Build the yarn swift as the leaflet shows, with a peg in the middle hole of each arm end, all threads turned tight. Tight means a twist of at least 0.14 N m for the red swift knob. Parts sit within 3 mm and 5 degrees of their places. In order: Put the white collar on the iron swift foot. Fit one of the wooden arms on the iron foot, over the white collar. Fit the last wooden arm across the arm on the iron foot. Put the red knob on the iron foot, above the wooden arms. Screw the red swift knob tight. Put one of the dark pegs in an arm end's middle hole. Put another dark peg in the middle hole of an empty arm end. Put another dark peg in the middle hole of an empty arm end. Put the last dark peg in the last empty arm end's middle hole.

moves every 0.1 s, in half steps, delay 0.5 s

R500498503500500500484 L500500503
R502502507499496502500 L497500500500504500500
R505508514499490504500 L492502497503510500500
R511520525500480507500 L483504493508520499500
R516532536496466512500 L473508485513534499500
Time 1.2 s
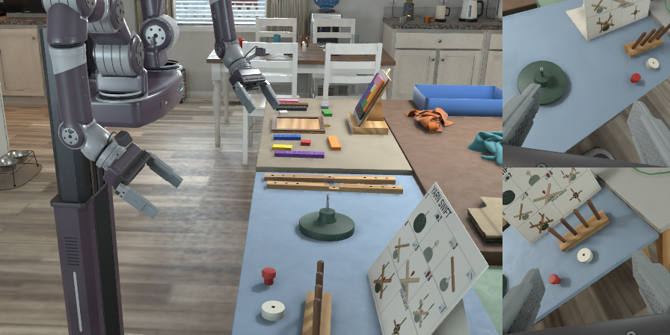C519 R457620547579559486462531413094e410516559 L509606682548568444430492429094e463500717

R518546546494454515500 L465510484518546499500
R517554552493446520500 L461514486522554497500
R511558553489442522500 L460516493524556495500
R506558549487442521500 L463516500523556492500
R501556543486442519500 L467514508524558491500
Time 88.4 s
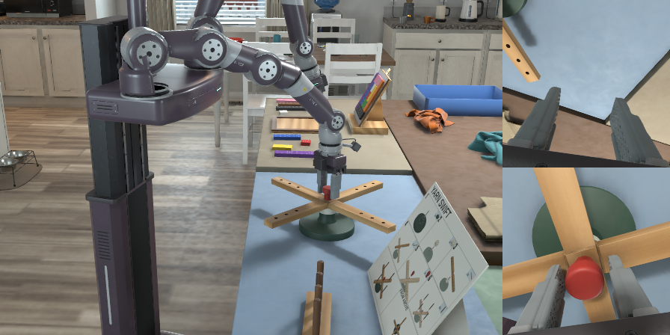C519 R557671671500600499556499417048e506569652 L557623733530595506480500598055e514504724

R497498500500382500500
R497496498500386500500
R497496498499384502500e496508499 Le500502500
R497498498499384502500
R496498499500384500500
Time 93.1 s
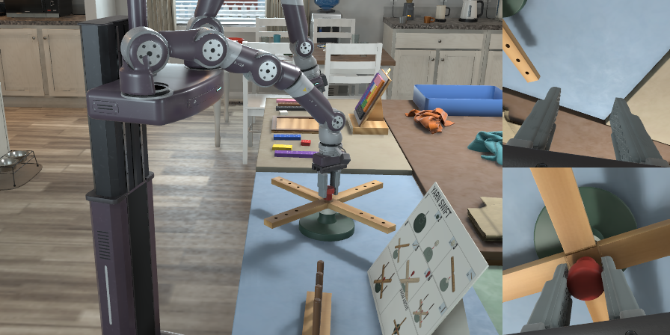C519 R556671672499600499407499464034e506570652 L557623733530595506480500598055e513504724

R496498495500608497500
R496498495500610497500
R496498495500610497500
R496498495498610499500
R496498495498608499500
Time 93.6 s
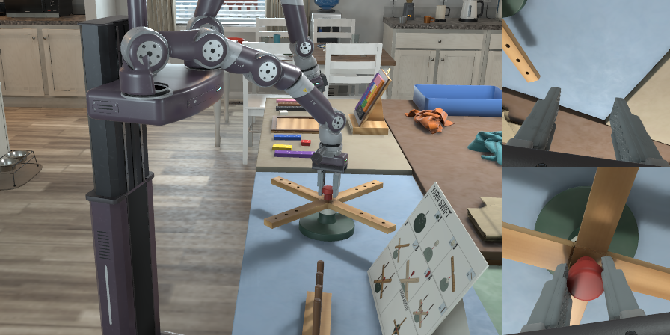C519 R556671672499600500417499556034e506570652 L557623733530595506480500598055e513504724

R495498496500608500500
R495498496500610500500
R495498496500610500500
R495498496501608498500
R495498496501608498500
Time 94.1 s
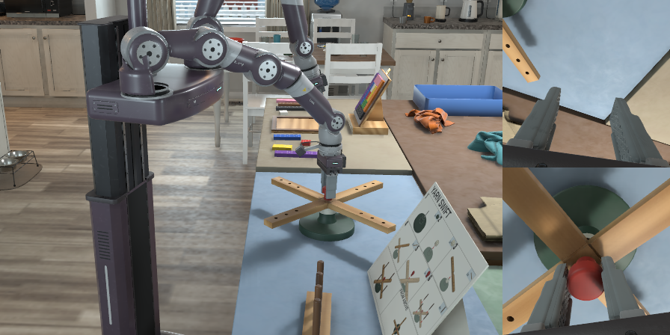C519 R556671672500600500499500600034e506569652 L557623733530595506480500598055e513504724

R497498498501602498500
R495498496500568500500
R497498498500530500500
hold
hold
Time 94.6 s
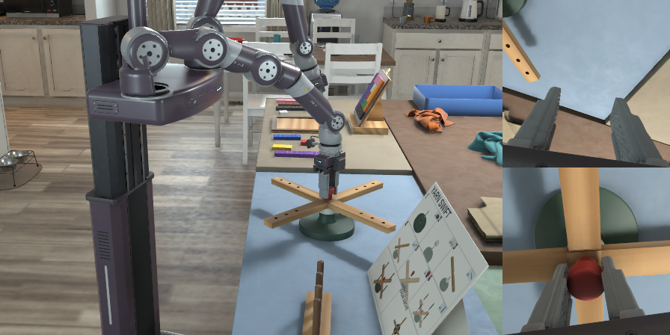C519 R556671672500600499582501558034e506569652 L557623733530595506480500598055e513504724

R497498498500504500518
hold
hold
hold
R496494499
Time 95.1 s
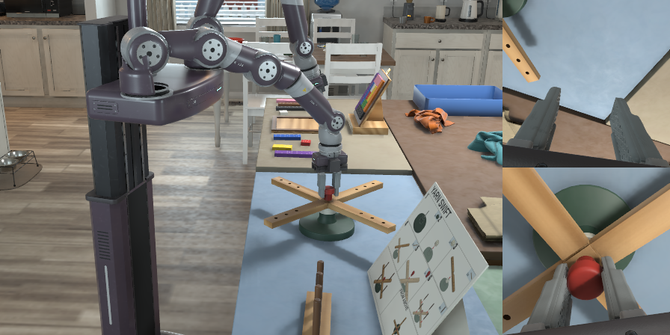C519 R557671672500600499597500524033e506569652 L557623733530595506480500598055e513504724

R496482499
R497464498500498500500
R493444485500492500500
R488432466498484499500
R480440436496470499500
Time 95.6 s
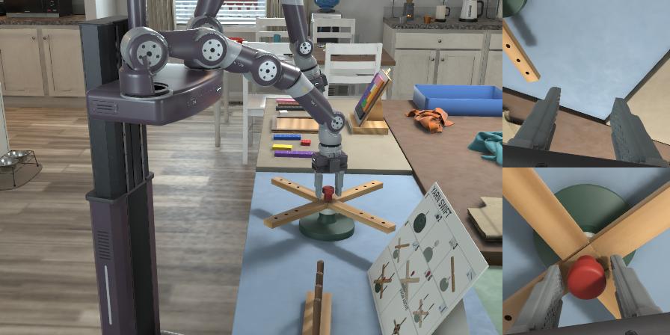C519 R556671671500600499598500522052e506569652 L557623733530595506480500598055e513504724

R475456409493458500486e492434454
R470476396493450500500
R470492392494448498500
R469504393494450498500
R469510393494452498500
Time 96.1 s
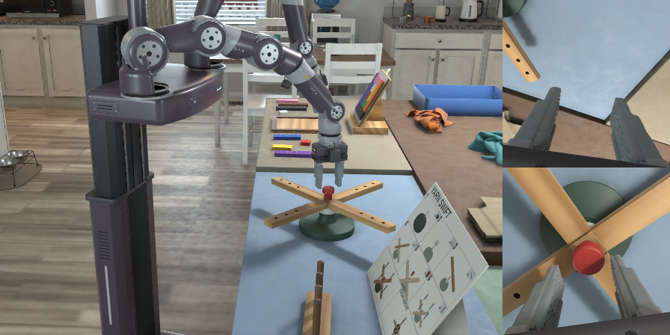C519 R555659667501600499595499530052e507551649 L557623733530595506480500598055e513504724

R470512392494452498500
R472514393494454495500
R472516395494454495500
R471516394495456496500
R471516394496462495500
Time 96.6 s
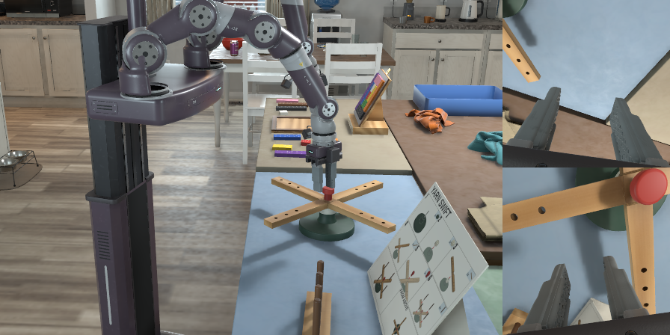C519 R549656641504600496574500567038e505541635 L557623733530595506480500598055e513504724

R472516393496470492500
R472516393494484491500
R472514393494496491500
R472514393494508488500
R473514391493518485500
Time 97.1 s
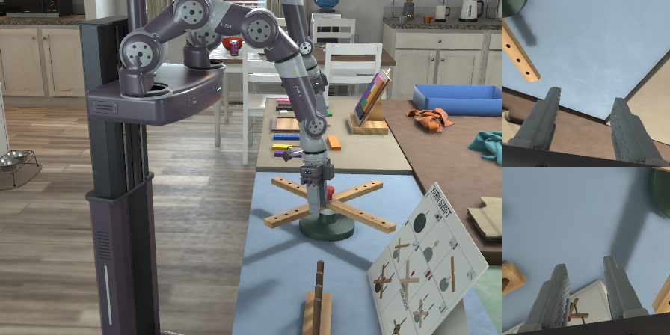C519 R542660614510599495541500591038e504540617 L557623733530595506480500598055e513504724

R475514399495522486500
R479510410494522488500e450532463 Le502500501
R485508432496518492500
R490502456496512495500
R495500476
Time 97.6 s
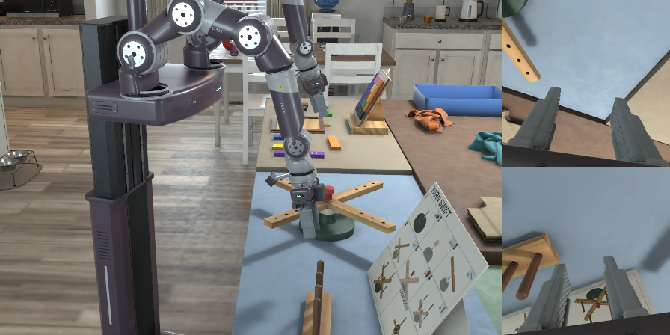C519 R536664588519598492535500594038e499543599 L557623733530595506480500598055e513504724

hold
R500498497498502499500
hold
hold
hold
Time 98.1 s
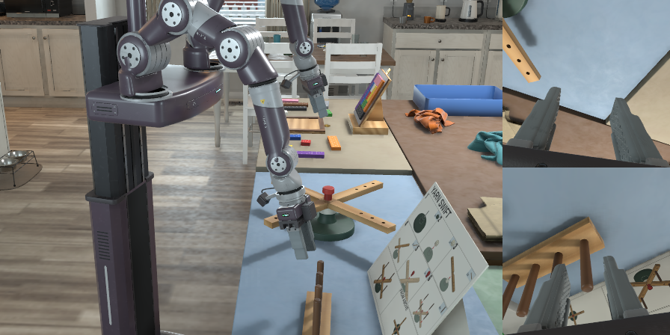C519 R532667571525596486548500588038e492547592 L557623733530595506480500598055e513504724

hold
hold
hold
hold
R498498503
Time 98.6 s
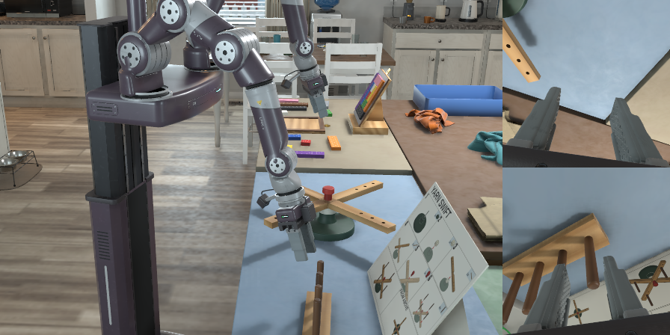C519 R532667570526595485549501587038e490548593 L557623733530595506480500598055e513504724

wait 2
R497500500
R502506497
R511518495500498500500
R520534493e532532486
R528550488e536548482 Le502502501
R531554485e533556482 Le503500502
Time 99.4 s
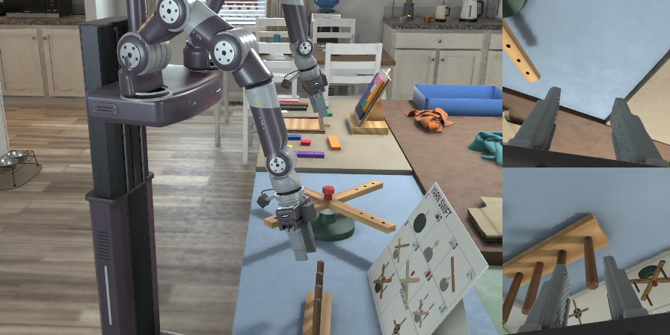C519 R532667570526595485549501587038e490549593 L557623733530595506480500598055e513504724

R529548484e528552486 Le506500502
R521538485
R512526491
R506512495
hold
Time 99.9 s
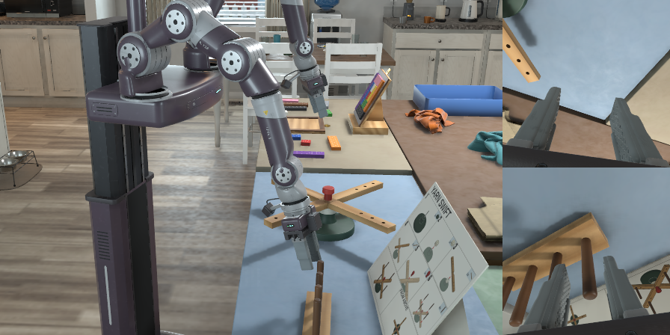C519 R537675568525596486548501588038e496558590 L557623733530595506480500598055e513504724

hold
hold
R498498499500500500462
hold
hold
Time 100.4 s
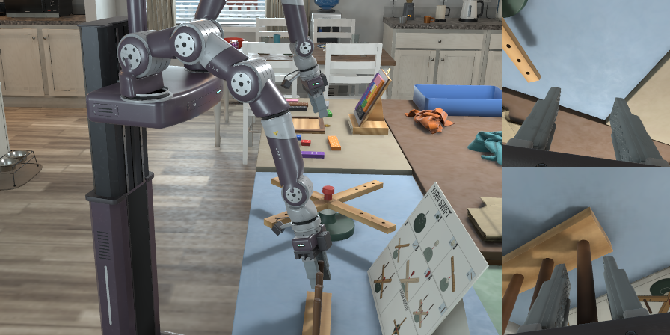C519 R541683566526596485548501588038e499565589 L557623733530595506480500598055e514503724

hold
hold
hold
R499484502500500500509
R498464503
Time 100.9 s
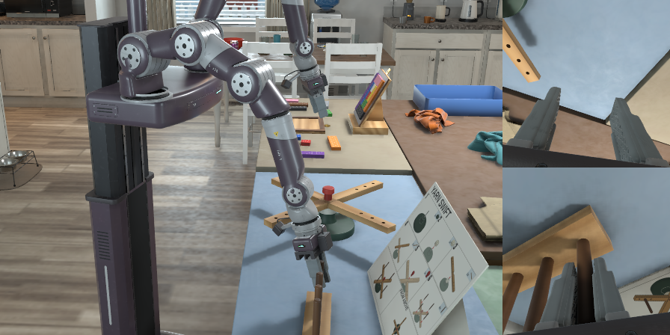C519 R541683566526596485548501588018e499565589 L557623733530595506480500598055e514503724

R495444516500498500509
R490434535500494500500
R485438564500488500500
R481450590500482500500
R478464605502478501500
R476470611500476503500
R477474612500476500500
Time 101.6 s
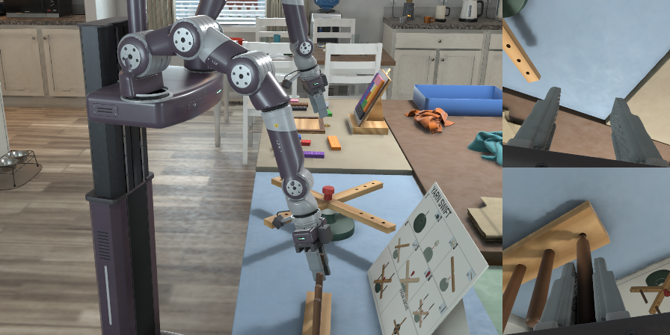C519 R541675567526595485547501588019e498555591 L557623733530595507480499598055e514503724

R476476614500474500500
R473478614500472500500
R473478614502470501500
R476480614502468501500
R475480615502468501500
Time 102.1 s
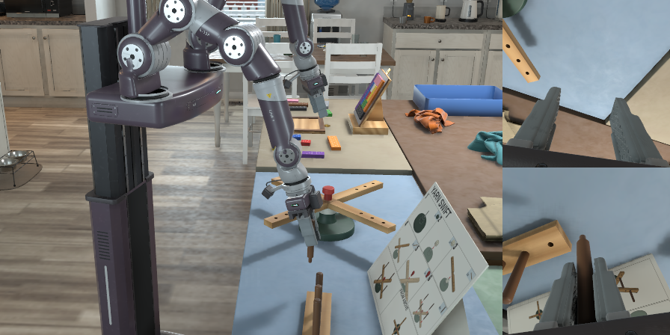C519 R536664590528596490531501595019e490545607 L557623733530595506480500598055e514503724

R475482615502468501500
R473486614502466501500
R472494606501466498500
R475500591501472498500
R482512561502482501500
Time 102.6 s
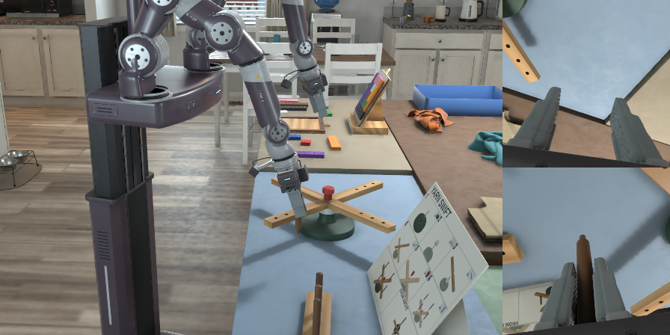C519 R531658618529596497506501600019e482540623 L557623733530595506480500598055e514503724

R490520530502490501500
R496518509
hold
hold
hold
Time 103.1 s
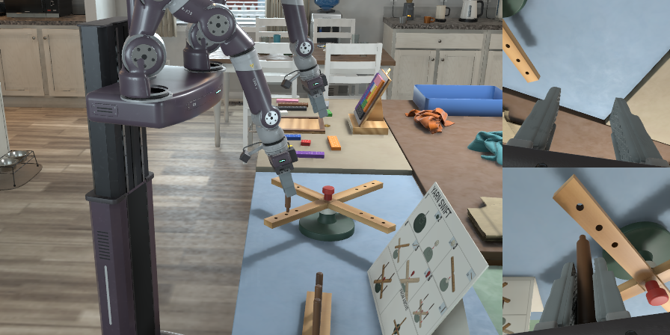C519 R525656643529596504480502598019e478539634 L557623733530595506480500598055e514503724

hold
hold
R501498498
R504500498
R501502498
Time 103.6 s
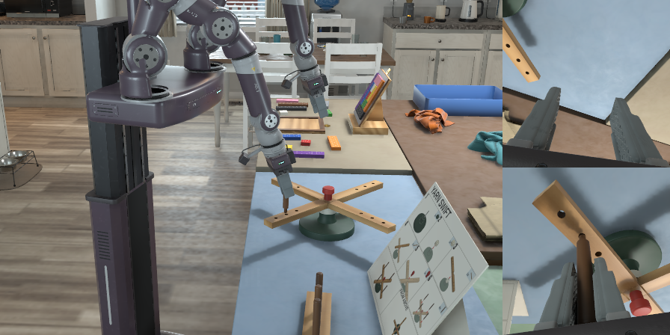C519 R525659645528596506477501597019e479540635 L557623733530595506480500598055e514503724

R500504500
R498506499
R498508499
R497512498
R498512499
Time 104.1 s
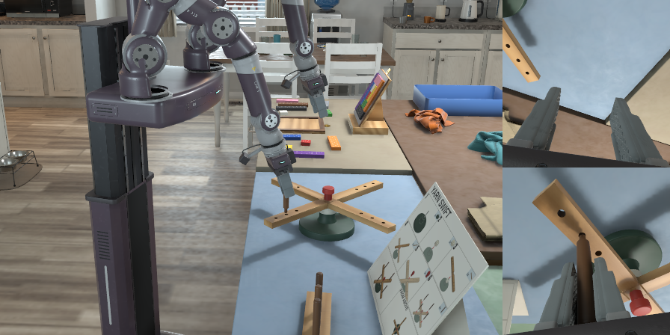C519 R525659645528596506477501597019e480540635 L557623733530595506480500598055e514503724

R498510499
R497508500
R496504499
R497502498
hold
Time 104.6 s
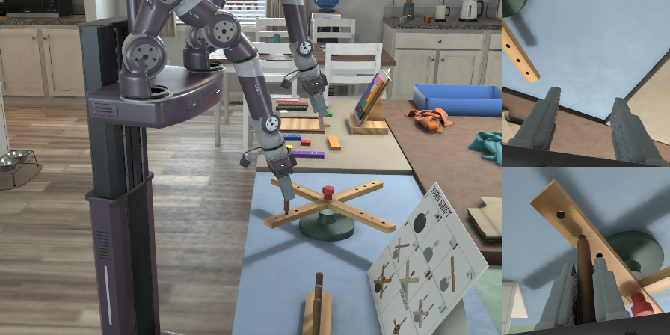C519 R525662645528596506477501597019e480543635 L557623733530595506480500598055e514503724

hold
hold
hold
hold
hold
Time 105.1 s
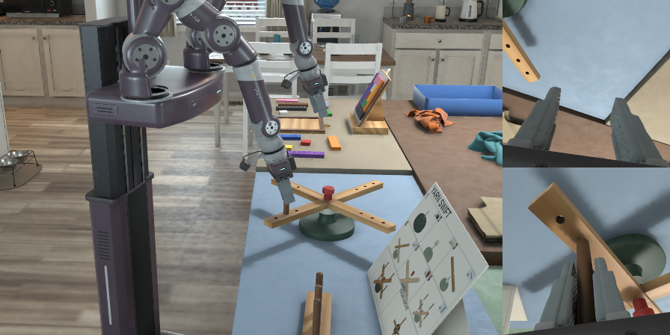C519 R525664645528596506477501597019e480545635 L557623733530595506480500598055e514503724

R496498499
hold
hold
hold
R498498499500500500519
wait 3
R497490498
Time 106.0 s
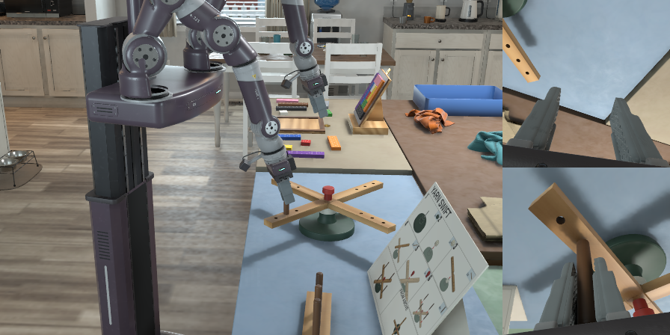C519 R525664645528596506477501597019e480545635 L557623733530595506480500598055e514503724

R497476498
R497454498
R497430498500502500500
R504412488500504500500e505414496 Le493502500
R510406473500508500500e514406488 Le492504497
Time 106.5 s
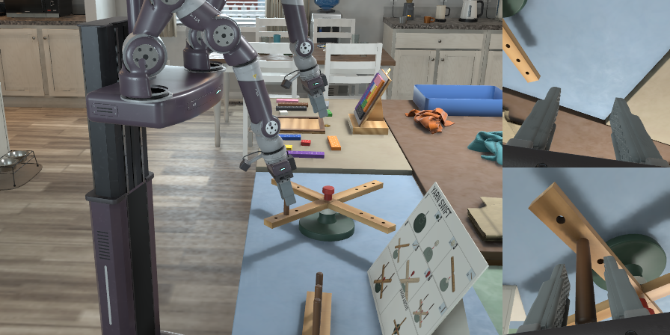C519 R525663645528596506477501597038e480544635 L557623733530595506480500598055e514503724

R519420450500516500500
R533446425500524500500
R540482408500528500500
R543508400500528500500
R540526395500528497500e542528446 Le498500499
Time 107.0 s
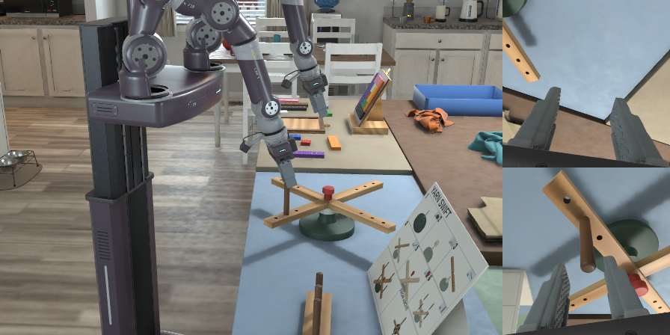C519 R526645642529596505480501598038e480527634 L557623733530595506481500598055e513504724

R531536394500528497500e533540442
R519538393498528499500e523544442
R510538391498528499500e510546443 Le499502502
R502536390500528497500e504544441
R494538389500528497500
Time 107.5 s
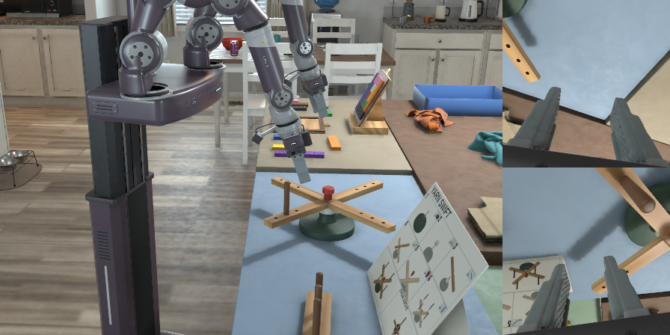C519 R537641621530595499503500600038e489523623 L557623733530595506480500598055e513504724

R489538390498526499500
R484538389498526499500
R479538390498526499500
R473538391498528499500
R471536397498526499500
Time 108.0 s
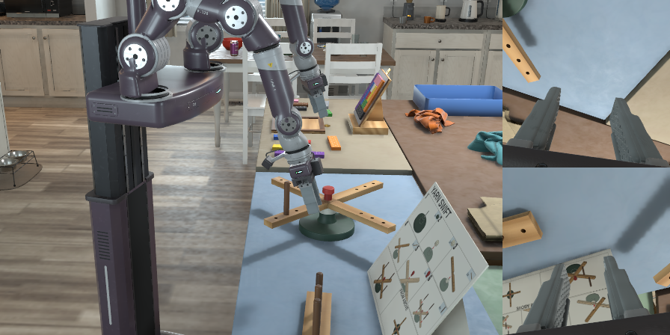C519 R539652595530595492527500596038e493533608 L557623733530595506480500598055e512504724

R473532408498522499500
R477524426498518499500
R482516447498514499500
R488510466498508499500
hold
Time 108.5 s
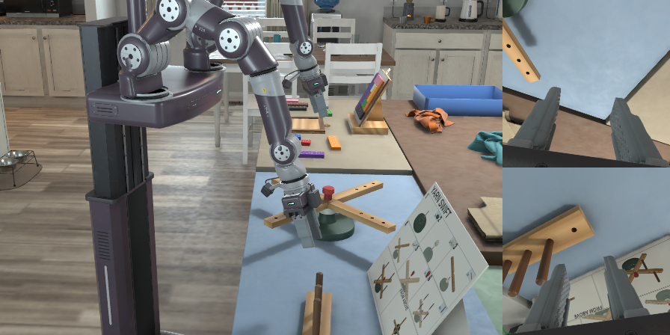C519 R534662569527595485548500588038e491544592 L557623733530595506480500598055e512504724

hold
hold
hold
R506512495e513510492
R514526491e521526485 Le503500502
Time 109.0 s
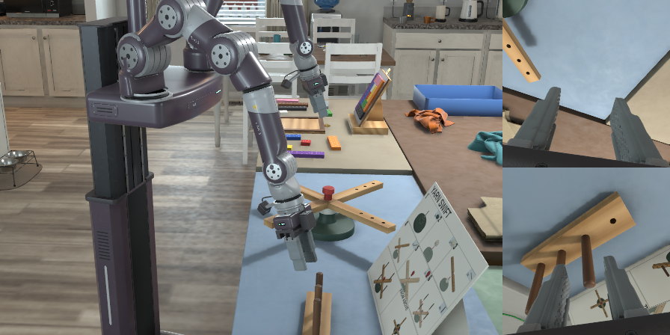C519 R531667558526595481557501582038e489549586 L557623733530595506480500598055e512504724

R522544484e526546482 Le504500501
R528552478
R527554480
R523544482
R515530489
R508518493
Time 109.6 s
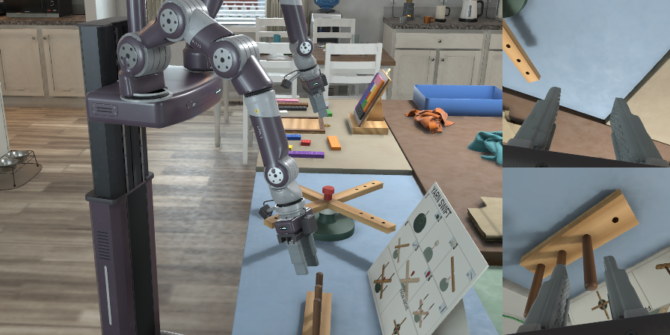C519 R533670556526595481557500582038e492555584 L557623733530595506480500598055e512504724

R502508497
R501502498
Re522488484
R500498500500500500462
R497498500
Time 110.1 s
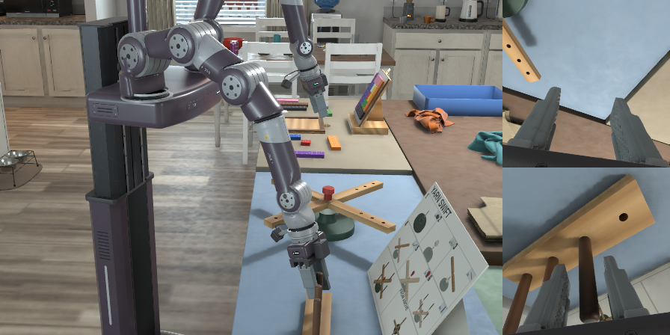C519 R539682552526595481557501582038e495567582 L557623733530595506480499598055e512504724

Re522484484
Re522484484
Re522486484
Re522486484
Re522486484
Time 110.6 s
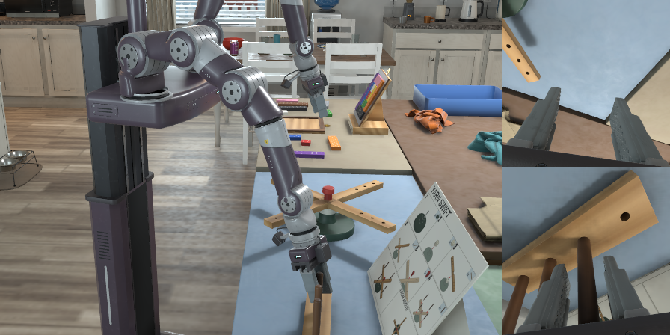C519 R540683552526595481557501582038e495568582 L557623733530595506480500598055e512504724

Re522486484
Re522486484
Re522486484
Re522486484
Re522486484
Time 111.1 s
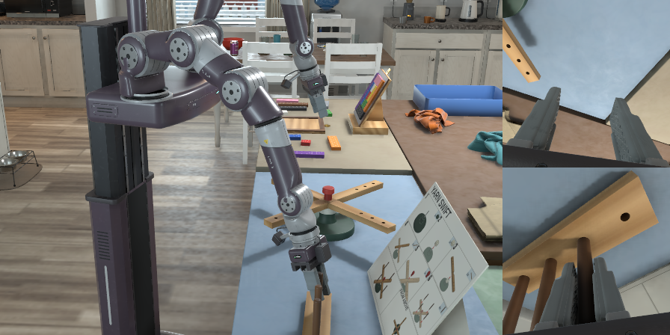C519 R539683552526595481557501582019e495568582 L557623733530595506480500598055e512504724

Re522486484
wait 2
R497482500498500499509
R499462502
R505440511500498500500
R508428526502494501509
R520422547500488500500
R529426568500484500500
R537432582502480501500
R538436587502478501500
R536446583502480501500
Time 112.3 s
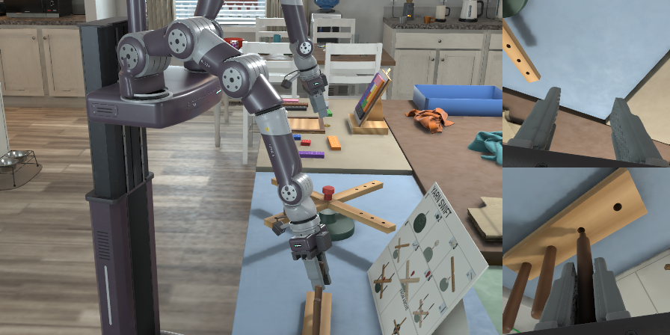C519 R541673554527594481555501583020e496557583 L557623733530595507480499598055e512504724

R533452574500482500500
R524464555500486500500
R516476536500492500500
R506488519
hold
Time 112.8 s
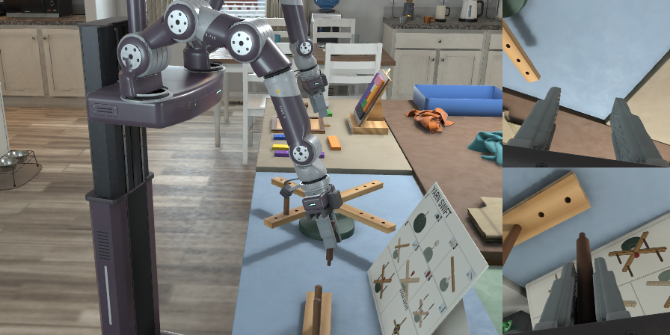C519 R549656572529595486541501591020e499541595 L557623733530595506480500598055e513504724

hold
hold
B501502505
B503506518
B506512536
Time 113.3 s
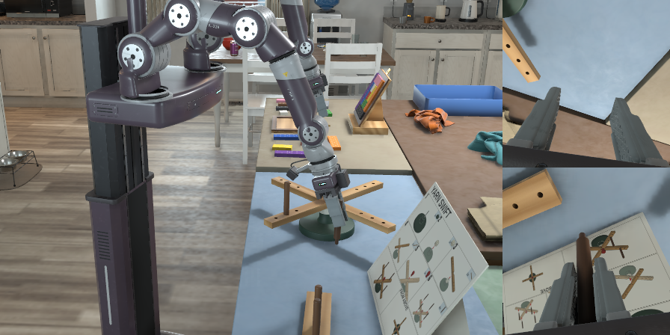C519 R553651581530595488535501594020e500536600 L557623733530595506480500598055e512504724

R502498504500500500500 B509517552
B510521561
B510521562
B509519556
R493496500 B507514542
B504508524
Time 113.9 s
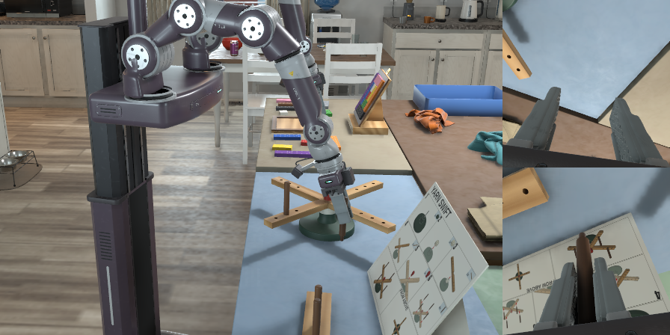C519 R561651591531595490528501596020e510536610 L554623743530595509474499596055e511504734

hold
hold
hold
hold
hold
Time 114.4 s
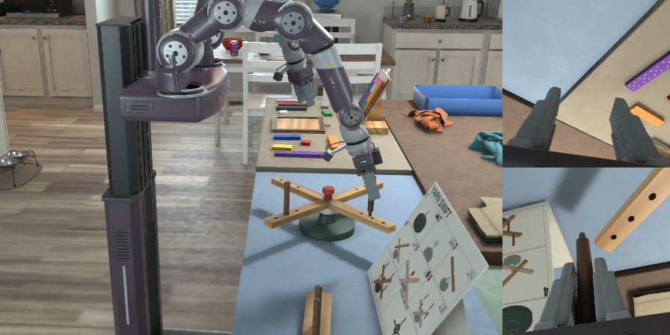C519 R582651626532595496509501600020e527536631 L547624774527595514456500590055e506504753

hold
hold
hold
R497500500
R501506513500496500500
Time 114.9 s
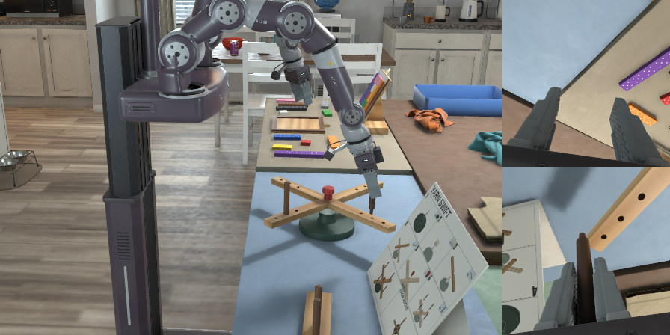C519 R582651625532595497509501600020e527536630 L546623773527595514456499590055e506504753

R506514529500494500500
R510522547501490498500
R509526559501488498500
R507524552501488498500
R504516538502492501500
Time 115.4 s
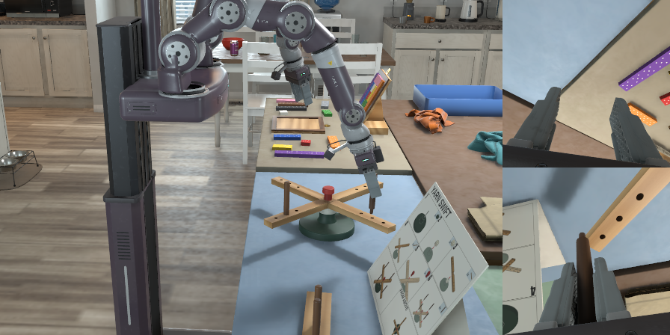C519 R582651626532595497509501600020e527537631 L546623773527595514456500590055e506504753

R501508518502496501500
R501500506
hold
hold
R500504500500500497500
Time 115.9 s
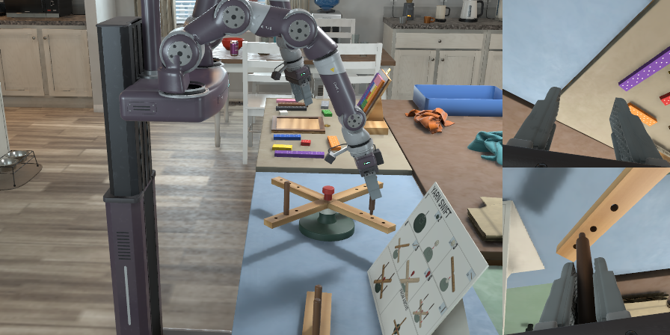C519 R585657638533594500500500600020e529543637 L546623774527595514456500590055e506504753

R502508501
R502510501
R500506500
R498508499
R497508498
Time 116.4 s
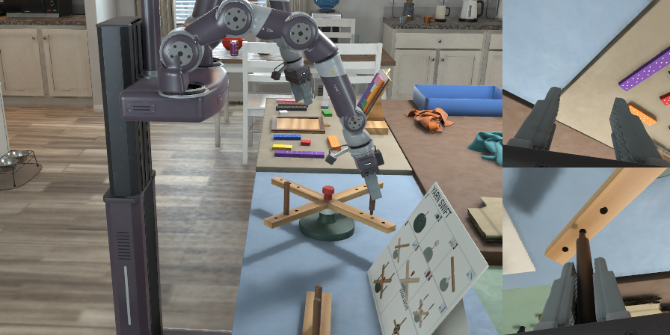C519 R585658639532595501499500600020e529544638 L546623773527595514456500590055e506504753

R497510498
R498510499
R498510499
R497508500
R497506500
